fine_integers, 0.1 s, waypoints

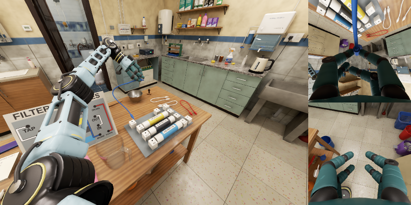R 538 -378 312, 67 -1 -74, -1 -100 0, 26, tips 18 -21 131, 19 21 131, -19 21 131, -19 -20 131. L 548 467 352, 39 -62 -69, 85 52 2, 7, tips 18 5 130, 19 -19 131, -19 -33 131, -19 -17 114. Base. Head 37 34. Camera 124 54 570, 66 50 -57, 60 -80 0
53803,-37849,31195,29266,-91,11227,2565,1830,-2096,13062,1857,2089,13082,-1857,2071,13120,-1857,-2039,13115,54844,46727,35172,11719,20686,-4841,726,1795,489,13016,1857,-1857,13082,-1857,-3310,13115,-1857,-1666,11391,0,0,0,6443,6009

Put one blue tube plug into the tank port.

53766,-37776,31220,29281,-101,11234,2634,1830,-2098,13059,1857,2064,13077,-1857,2029,13112,-1857,-2102,13123,54346,46783,34509,13345,20503,-3917,0,1817,-1771,11672,1857,2179,10493,-1857,-3316,13109,-1857,-1687,11369,-44,21,-2,6419,6020
